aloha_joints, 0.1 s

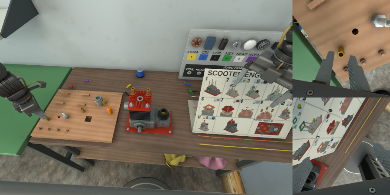R joints 140 46 -131 125 -70 25 -150, 428 -341 266, 0 0 -100, -76 -65 0, 110. L joints 105 68 -126 104 -67 0 -100, 428 508 54, 0 0 -100, -70 -72 0, 26. Torso joints 742. Base. Camera 125 4 607, 61 3 -79, 5 -100 0
[1.837, 1.193, -2.201, 1.819, -1.173, 0.001, -1.750, 0.24, 2.439, 0.798, -2.293, 2.174, -1.215, 0.444, -2.613, 1.00, 0.742, 0.000, 0.000, 0.000]

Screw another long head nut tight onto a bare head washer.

[1.733, 1.194, -2.133, 1.785, -1.153, -0.028, -1.777, 0.24, 2.434, 0.798, -2.294, 2.176, -1.212, 0.438, -2.610, 1.00, 0.744, 0.000, 0.000, 0.000]
